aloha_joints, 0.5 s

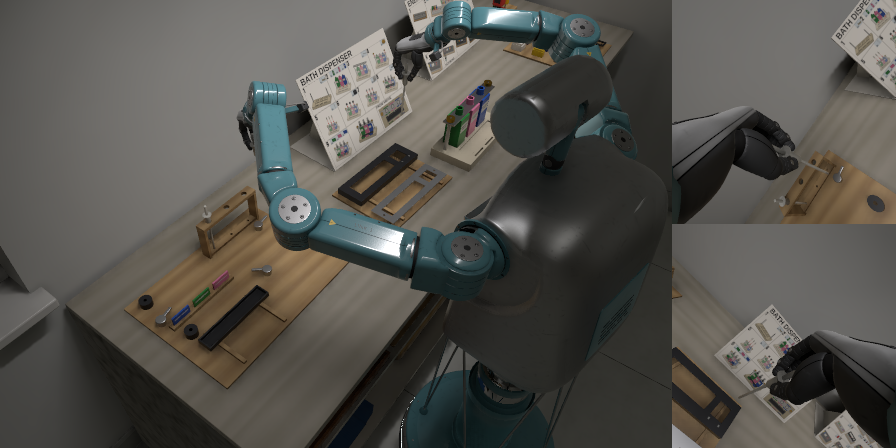R joints 125 41 -104 89 -99 64 -140, 618 -209 338, 9 -6 -99, 98 20 7, 7, tips 14 35 125, 24 58 125, 6 56 125. L joints 102 37 -74 70 69 -75 26, 670 254 305, 1 0 -100, -99 11 -1, 8, tips 15 -36 124, 24 -60 125, 6 -59 125. Torso joints 289. Base. Camera -254 826 1139, 52 -47 -72, -66 -75 1
[1.778, 0.641, -1.286, 1.219, 1.213, -1.306, 0.459, 0.08, 0.015, -0.036, 0.124, 0.024, -0.060, 0.125, 0.006, -0.059, 0.125, 2.181, 0.712, -1.809, 1.562, -1.726, 1.116, -2.449, 0.08, 0.014, 0.035, 0.125, 0.024, 0.058, 0.125, 0.006, 0.056, 0.125, 0.289, 0.000, 0.000, 0.000]

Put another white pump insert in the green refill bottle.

[1.802, 0.620, -1.235, 1.411, 1.333, -1.363, 0.385, 0.00, 0.015, -0.041, 0.122, 0.024, -0.057, 0.124, 0.006, -0.056, 0.123, 2.177, 0.711, -1.811, 1.563, -1.729, 1.113, -2.445, 0.00, 0.014, 0.040, 0.123, 0.023, 0.055, 0.124, 0.007, 0.054, 0.124, 0.291, 0.000, 0.000, 0.000]
